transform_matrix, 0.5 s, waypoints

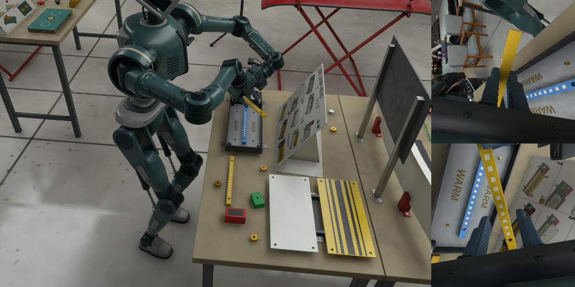R 419 41 174, 31 39 -87, 55 67 50, 40. L 356 125 146, -53 -69 -49, 30 38 -87, 13. Base. Camera 695 -1267 1092, -23 72 -66, 94 33 3
right matrix: -0.779 0.546 0.309 0.419 0.627 0.674 0.390 0.041 0.005 0.497 -0.868 0.174; gripper: 0.040
left matrix: -0.789 0.304 -0.534 0.356 0.615 0.384 -0.689 0.125 -0.004 -0.872 -0.490 0.146; gripper: 0.013
base: 0.000 0.000 0.000

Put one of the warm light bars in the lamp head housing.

right matrix: -0.779 0.542 0.316 0.395 0.627 0.678 0.383 0.071 -0.007 0.497 -0.868 0.156
left matrix: -0.789 0.304 -0.533 0.356 0.614 0.386 -0.689 0.126 -0.004 -0.871 -0.491 0.146; gripper: 0.000
